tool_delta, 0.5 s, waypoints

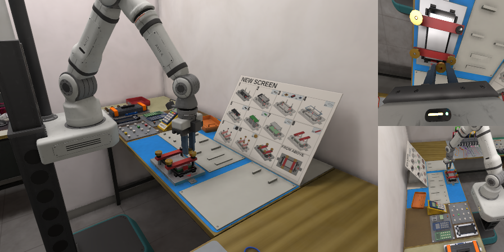R -12 389 769, 1 100 0, 64 0 77, 24. Base. Camera 1305, -1 37 93, 100 3 0

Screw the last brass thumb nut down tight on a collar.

R579552499500501472494 B500500500
